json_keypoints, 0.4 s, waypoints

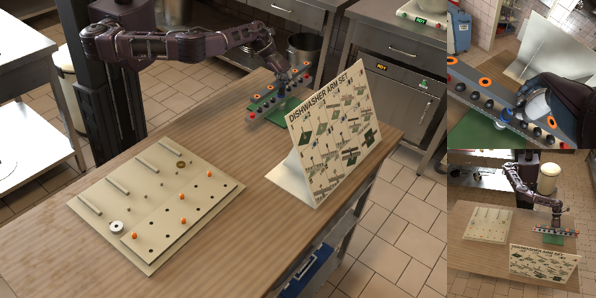R 567 206 134, 8 21 -97, 98 -21 3, 20, tips 12 22 104, 20 55 105, 5 56 105, -9 36 47, -18 35 42. Base. Camera 987 -953 913, -36 64 -68, 86 51 1
{"arm": {"points": [557.1, 180.3, 251.3, 546.9, 210.4, 133.8, 586.4, 201.8, 135.2], "thumb": [12.3, 22.5, 104.5], "index": [19.9, 55.4, 105.3], "middle": [5.3, 55.6, 104.7], "ring": [-8.8, 36.2, 47.0], "little": [-18.4, 34.7, 42.5]}, "base": [0.0, 0.0, 0.000]}

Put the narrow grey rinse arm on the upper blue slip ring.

{"arm": {"points": [557.0, 180.8, 249.8, 542.9, 211.7, 132.2, 590.0, 201.5, 133.7], "thumb": [12.5, 17.5, 104.6], "index": [19.9, 60.1, 105.4], "middle": [5.5, 60.2, 104.9], "ring": [-8.1, 34.8, 47.4], "little": [-18.1, 34.7, 42.4]}, "base": [0.0, -0.4, 0.000]}
